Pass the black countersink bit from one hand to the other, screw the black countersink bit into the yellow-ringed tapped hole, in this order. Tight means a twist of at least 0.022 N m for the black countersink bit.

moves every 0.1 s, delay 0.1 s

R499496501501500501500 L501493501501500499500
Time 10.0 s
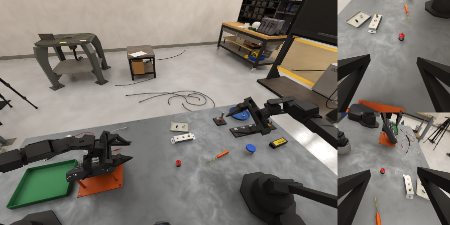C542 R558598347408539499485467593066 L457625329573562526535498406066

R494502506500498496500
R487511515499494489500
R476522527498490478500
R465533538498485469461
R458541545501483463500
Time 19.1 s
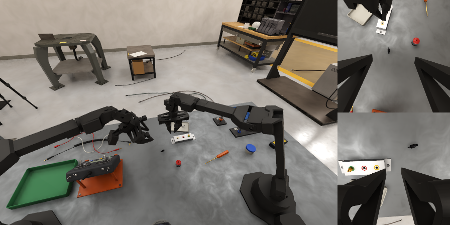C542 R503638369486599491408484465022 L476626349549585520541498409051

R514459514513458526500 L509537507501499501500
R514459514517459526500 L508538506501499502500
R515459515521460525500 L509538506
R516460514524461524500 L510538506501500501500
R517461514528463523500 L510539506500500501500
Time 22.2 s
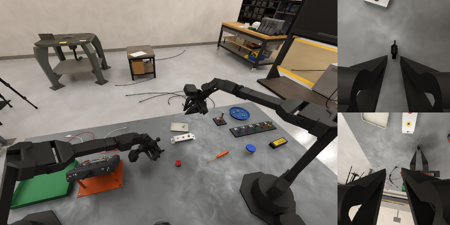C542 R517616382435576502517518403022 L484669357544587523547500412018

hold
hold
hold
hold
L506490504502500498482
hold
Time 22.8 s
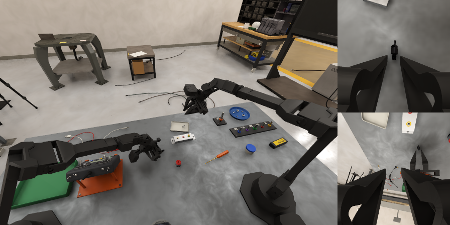C542 R517616382435576502517518403022 L485669357544587523547500412012

hold
L505491503
hold
hold
R498494499506495502500 L505475504502500497500
R496501499509489501500 L505459506503500495500
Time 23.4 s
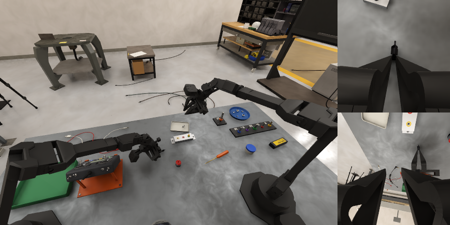C542 R516616382435576502520520404022 L485669357543587523547500412005

R495504499515482501500 L509444513505503490500
R494506498519477500500 L514432521508507482500
R494505498522475500500 L517438529509511476500
R494503497524474500500 L517450533508511473500
R494503498524473501500 L519455534507511470500
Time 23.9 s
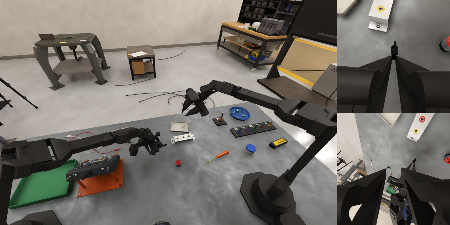C542 R515619382435576502547542423022 L489656362561577520534498406005

R494503498524473501500 L520458533505511470500
R495504498524473501500 L520461530505512470500
R495504498524473501500 L519459529505513469500
R495504498524473501500 L518457530505514469500
R494504498523474500500 L517457529505514470500
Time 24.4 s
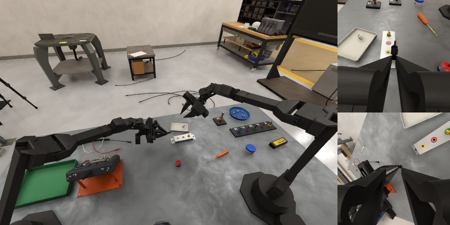C542 R514621381435576502571562467022 L496645374588546510513497401005

R491507499519478500500 L514460527505512473500
R488511499515483501500 L512464522505511477500
R486513499509490501500 L509470516504508482500
R487511499 L507475510504506486500
R490506499 L504479506
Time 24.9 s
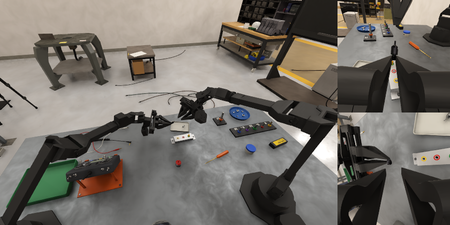C542 R510627381435576502576565497022 L500636382598520499499499400005

hold
R496498500
hold
R497496501
R495494502501500503500
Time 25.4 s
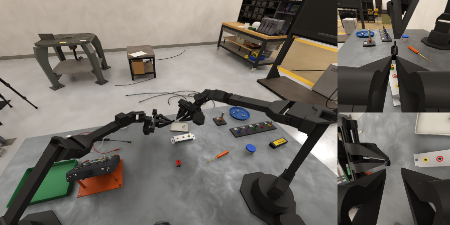C542 R509628381435576501576565497022 L500635382598517498498500400005

R491493504502500504500
R488493506502500506500
R485494507501500507500
R484496506501500507500
R484497505
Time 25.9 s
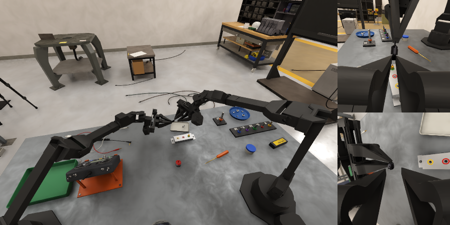C542 R505630382431572501572569497022 L500635382598517498498500400005

R486497504
R487497503
R490496503
R492495503
hold
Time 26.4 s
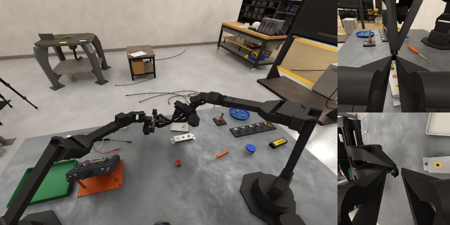C542 R503632382430572501571570497022 L500635382598517498498500400005

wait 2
R498487501502500503500
R501484500
R502483500
R503483500
hold
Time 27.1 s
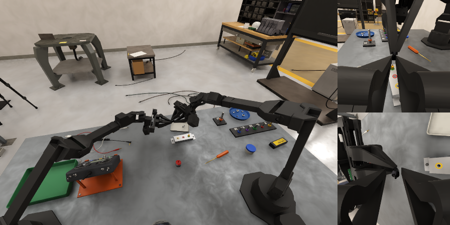C542 R502632382430571501571570497022 L500635382598517498497500400005

hold
R501484500
hold
R501484500503500503478
hold
hold
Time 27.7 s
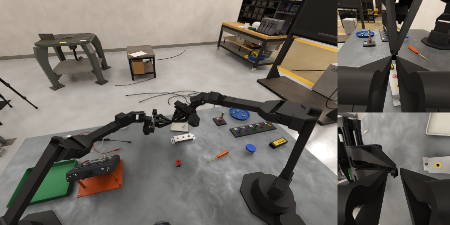C542 R503632382430571501571570497010 L500635383598517498498500400005

hold
hold
hold
L500482500
hold
hold
hold
L500482500502500498515
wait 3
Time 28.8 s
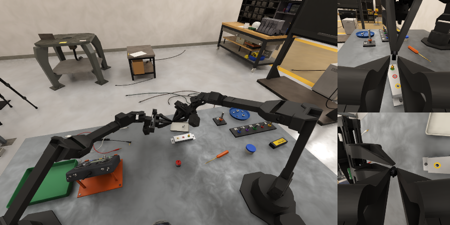C542 R503631382430571500571570498009 L500635383598517498498500400019

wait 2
R503482500502501502500 L496482501
R512476500502500501500 L487482502503500497500
R520478497502500494500 L476481500503500500500
R523493493502498481500 L465474494504499507500
R520510487503497469500 L461462484505498516530
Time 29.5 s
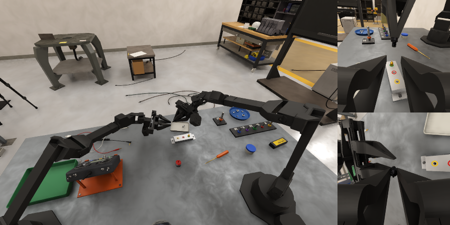C542 R508631381436577499577564496009 L495639382598521497497498400020

R516520482504495462500 L465454471505499524500
R513529481504494458500 L471452461505500530500
R512535483504494458500 L475453456505502533500
R509536490504495463500 L477454457506502533500
R501534498504497475500 L478456463507502529500
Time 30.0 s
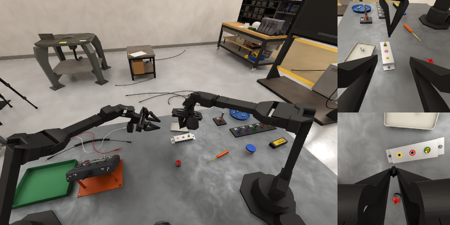C542 R514643374482598498598518501009 L483630370583555497499497400050

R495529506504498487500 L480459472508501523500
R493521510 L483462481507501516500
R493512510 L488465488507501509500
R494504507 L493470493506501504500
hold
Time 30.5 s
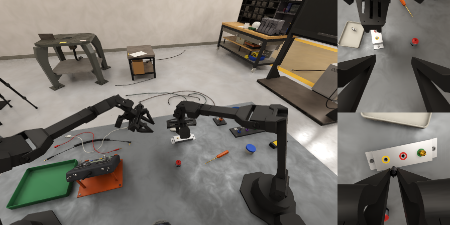C542 R514655374500600500600500504009 L477624360563578498498499400050

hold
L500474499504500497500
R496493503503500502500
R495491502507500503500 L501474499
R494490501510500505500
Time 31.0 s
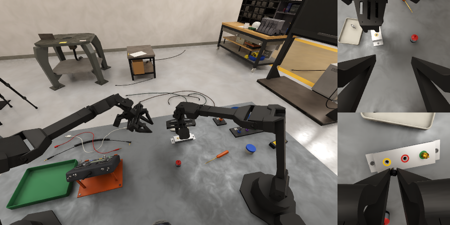C542 R513657375500600503600500504009 L476624360561579498497499400050

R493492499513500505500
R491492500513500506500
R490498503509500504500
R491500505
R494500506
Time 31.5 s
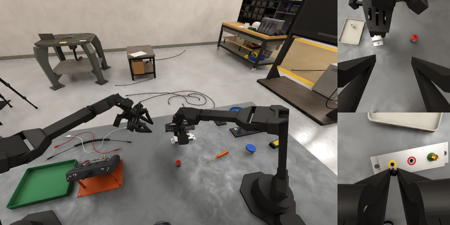C542 R511658375496599513600503504009 L476624360561579498497500400050

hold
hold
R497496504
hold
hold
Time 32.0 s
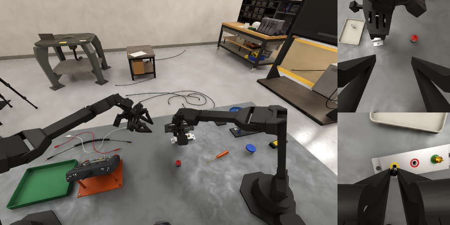C542 R510660375496599514600503504009 L476624360561579498497500400050

R499497504501500501500
R501499503501500500500
R502501503
R502501503
R502501503
hold
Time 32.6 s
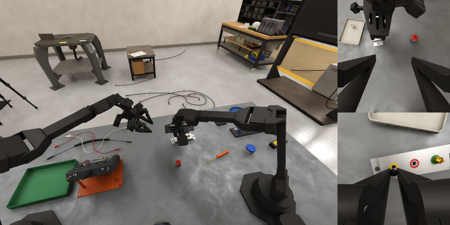C542 R511661375497599514600503504009 L476623360561579498497500400050

hold
hold
hold
R498496504
R496495505501500502500
R495495506
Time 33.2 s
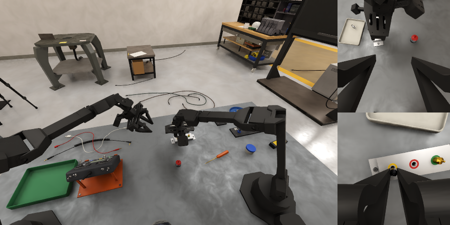C542 R511662375497599513600502504009 L476623360561579498497500400050

R495495506
R497497504501501502500
R499499503500501501500
R499499503
R499500503
hold
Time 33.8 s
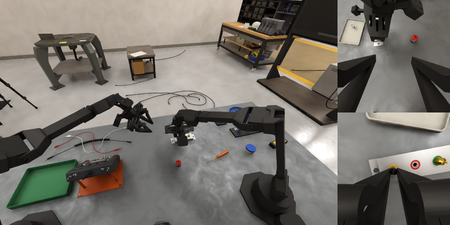C542 R511662376497599513600503504009 L476623360561579498497500400050

hold
R499501502
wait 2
R497498502501508501500
R496495502500515500500
R496495502500521500500
R496495502500523500500
R496494502500523500500
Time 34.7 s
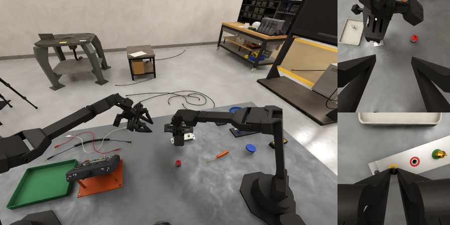C542 R511662376501599512598502479009 L476623360561579498497500400050

R496494502500523500500
R495494503500523499500
R495494503500523499500
R495494503500523500500
R495494503500523500500
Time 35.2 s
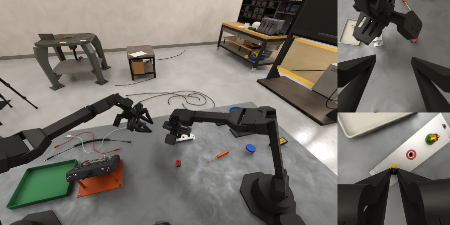C542 R510662376507599510586499450009 L476623360561579498497500400050

R496493504500523501500
R497493505500524501500
R497493505500524501500
R497493505500524500500
R497493505500524500500
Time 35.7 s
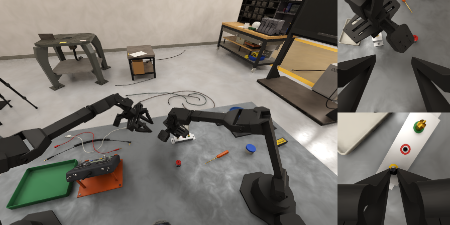C542 R510662376511599505564497423009 L476623360561579498497500400050

R497493506500524500500
R497493506500524500500
R497493506500524500500
R498494506500524501500
R498494506500524501500
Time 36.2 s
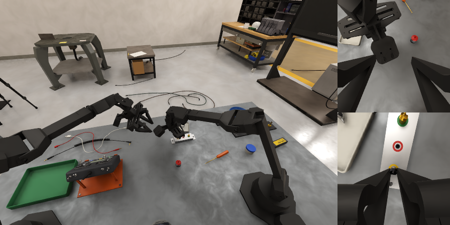C542 R509662376514599500534495406009 L476623360561579498497500400050

R498494506500524501500
R498494506500523500500
R498494506501516500500
R498494506501509501500
hold
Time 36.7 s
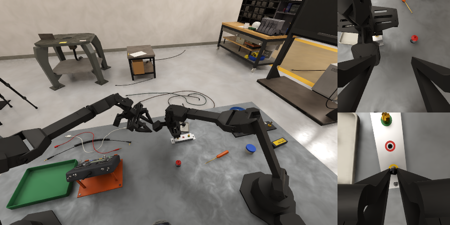C542 R509662376515599495508494400009 L476623360561579498497500400050

hold
R498494505501501502511
hold
hold
R498494505
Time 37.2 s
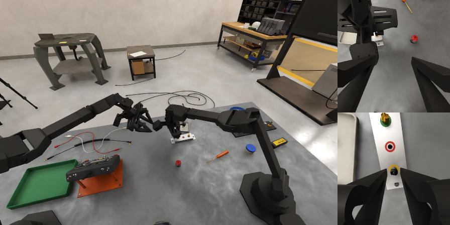C542 R510662377515599495507494400020 L476623360561579498497500400050

R497491503501490504500
R496487502499471507500
R497484500498453510500
R498481500497445511500
R499479502498443512500
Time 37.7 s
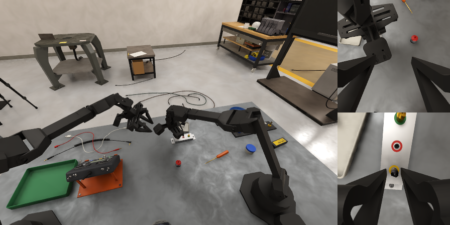C542 R509663376510599495557490419020 L476623360561579498497500400050

R499482503499443512500
R500484503500443512500
R499484503501443512500
R499484503502443512500
R499484503503443512500
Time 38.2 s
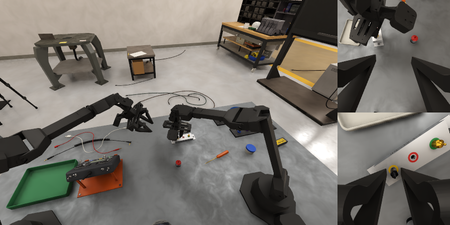C542 R510663376502600495599498484020 L476623360561579498497500400050

R499484503504443511500
R499484504504443509500
R498484504504454506500
R498484503504472504500
R498484503
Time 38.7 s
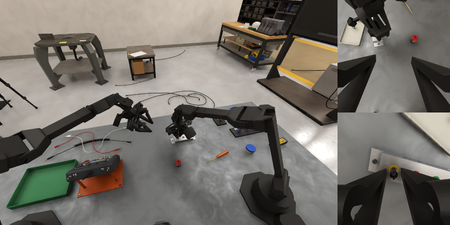C542 R511663376497600495584505554020 L476623360562579498497500400050

hold
hold
R497484503503500503480
hold
hold
hold
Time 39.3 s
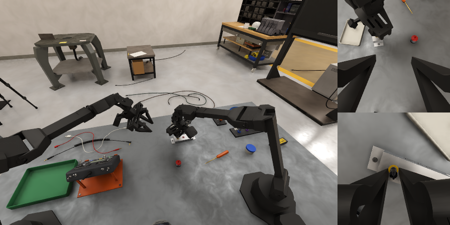C542 R511663376497600495582505556010 L476623360562579498497500400050

hold
hold
R497484503502512503500
R495484502501534502500
R494486502501555501500
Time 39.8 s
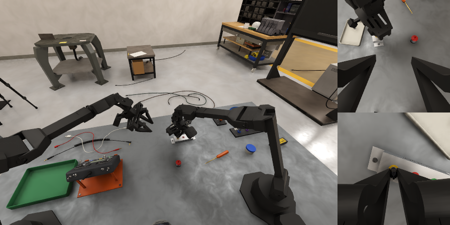C542 R511663376497600495589505544009 L476623360562579498497500400050

R494491502500565500500
R494493502499567499500
R494493503499568499500
R494493503499568499500
R494493504499568499500
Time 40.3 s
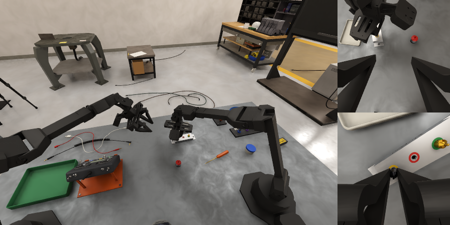C542 R510663376497600496585501448009 L476623360562579498497500400050

R495493505499568499500
R496493506499569499500
R497493506499569499500
R497493506499569499500
R498493506499568499500
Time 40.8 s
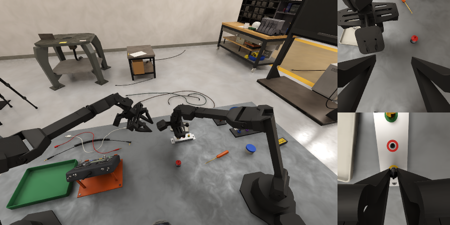C542 R510663377497600496488496401009 L476623360562579499497500400050

R498493506498568499500
R499491505498568499500
R499488505499569500500
R500486504499569500500
R500484504499569501500
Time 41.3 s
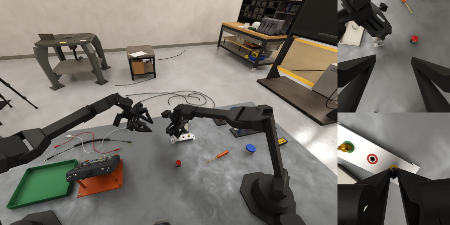C542 R510663378497600496409495460009 L476623360562579499497500400050

R499484504499569501500
R499484504500569501500
R499484503500569501500
R499484503500568501500
R498484502500568501500
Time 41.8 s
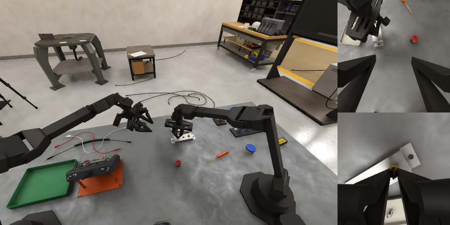C542 R511663378497600496413499550009 L476623360562579499497500400050

R498484501499568501500
R497484500499568501500
R497484499500568501500
R496484499500568501500
R496484499500568501500
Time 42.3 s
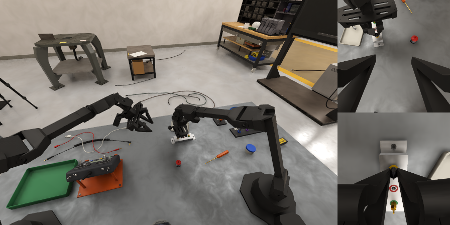C542 R511663377497600496509505600009 L476622360562579499497500400050

R496484500500555501500
R496484500501533502500
hold
R496484501
hold
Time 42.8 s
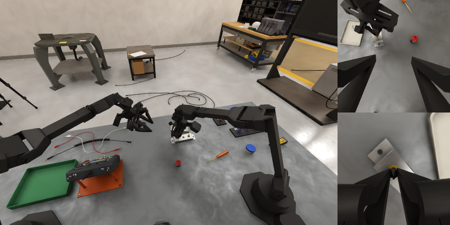C542 R511663377497600496546505589009 L476622360562579499497500400050

R496484501503501503510
R496484501503501503509
hold
hold
R497482504503487504500
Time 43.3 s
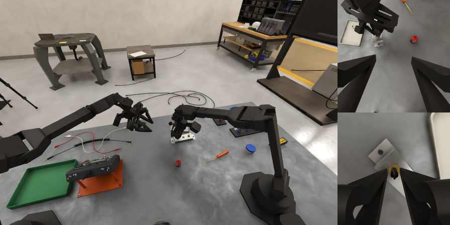C542 R511663376497600496547505588018 L476622360562579499497500400050

R497479507505464504500
R498480508505444505500
R498486508505435504500
R498491508504433504500
R497492506504432504500
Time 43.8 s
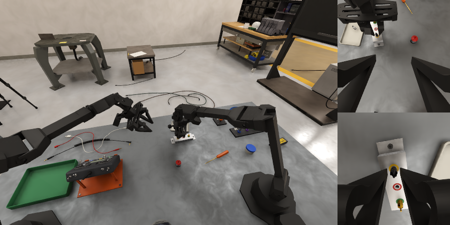C542 R511662377497600496464503593018 L476622360562579499497500400050

R496493505504431504500
R495494504504432503500
R495494504504432503500
R494494503504431503500
R493493502504431504500
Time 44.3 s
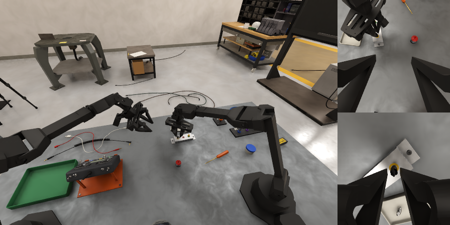C542 R511662378497600496404498527018 L476622360562579499497500400050

R493493501504431504500
R493493501504431504500
R494493501504431504500
R494490501504431504500
R495487500505432504500
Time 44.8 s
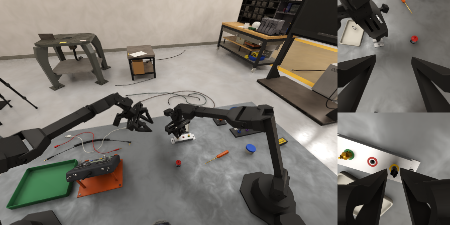C542 R510662377497600496435495424018 L476622360562579499497500400050

R496485500505432505500
R496484500506432505500
R497484500506431505500
R496483500506431505500
R496483501506431505500
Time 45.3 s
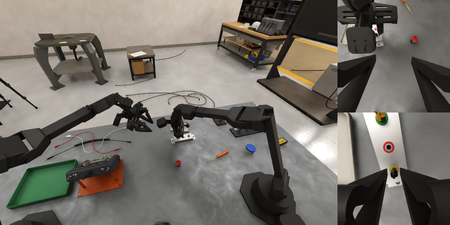C542 R510662377497600496522497403018 L476622360562579499497500400050

R497483501506432505500
R498484501505432505500
R498484502505432505500
R499484503505432505500
R499484503505432505500
